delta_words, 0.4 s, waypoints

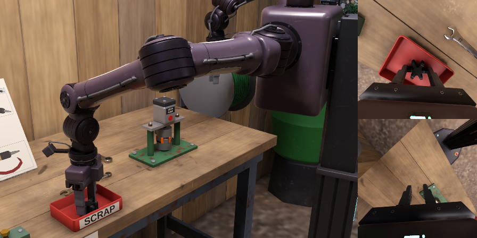R 132 355 1444, 0 100 0, 27 0 -96, 30. L -227 555 909, 0 100 0, 22 0 98, 54. Base. Camera 578, 0 33 94, 100 -1 0

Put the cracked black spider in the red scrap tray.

R right 0 L down 1 open 12 B500500500
